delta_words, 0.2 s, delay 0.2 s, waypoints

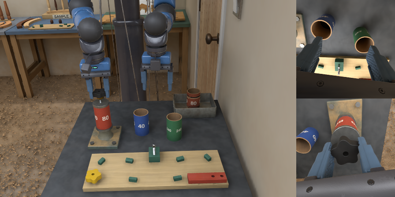R -187 445 854, 0 100 0, -100 0 -7, 44. L 14 444 896, 0 100 0, 99 0 -14, 80. Base. Camera 640, -2 48 88, 100 4 0

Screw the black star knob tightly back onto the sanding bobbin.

R down 15 away 1 cw 11 close 12 L right 0 B500499500
